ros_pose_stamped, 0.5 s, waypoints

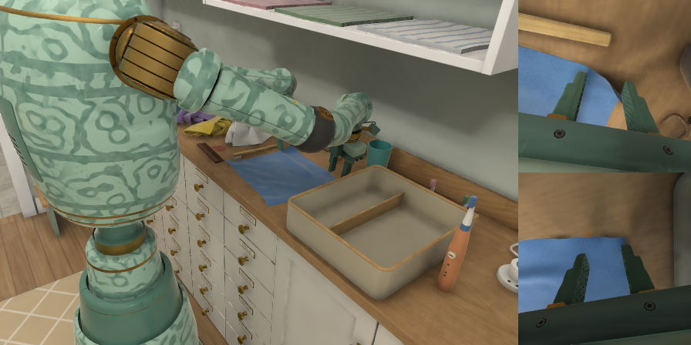R 586 -177 39, 5 15 -99, -1 -99 -15, 39. L 592 65 28, 7 -10 -99, 100 -1 8, 43. Base. Camera -200 -851 600, 52 70 -49, 81 -58 3
right_pose: {position: {x: 0.5857, y: -0.1768, z: 0.0389}, orientation: {x: -0.997, y: 0.005, z: -0.026, w: 0.076}}
right_gripper: {position: 0.0392}
left_pose: {position: {x: 0.5921, y: 0.0650, z: 0.0275}, orientation: {x: 0.709, y: 0.702, z: -0.010, w: 0.064}}
left_gripper: {position: 0.0430}
base: {forward: 0.0000, left: 0.0000, turn_left: 0.000}

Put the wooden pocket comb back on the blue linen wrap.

right_pose: {position: {x: 0.5783, y: -0.1901, z: 0.0911}, orientation: {x: -0.997, y: 0.006, z: -0.026, w: 0.075}}
left_pose: {position: {x: 0.5980, y: 0.0727, z: 0.0718}, orientation: {x: 0.708, y: 0.703, z: -0.010, w: 0.064}}
base: {forward: 0.0000, left: 0.0001, turn_left: 0.000}
